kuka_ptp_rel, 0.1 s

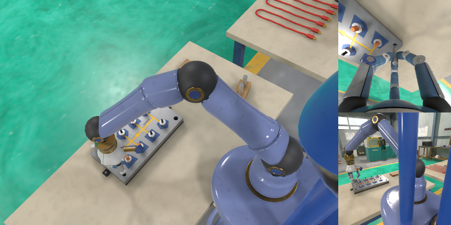R joints -17 38 22 93 -17 53 -56, 485 268 969, 0 0 -100, -18 98 0, 8, tips 0 -11 146, 11 6 146, -11 6 146. Torso joints 586. Base. Camera -5 428 1965, 41 -36 -84, -76 -64 -10

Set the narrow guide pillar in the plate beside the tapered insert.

PTP_REL {A1 0.20, A2 0.30, A3 0.07, A4 -0.08, A5 0.11, A6 -0.14, A7 -0.24}
GRIP(0.0)
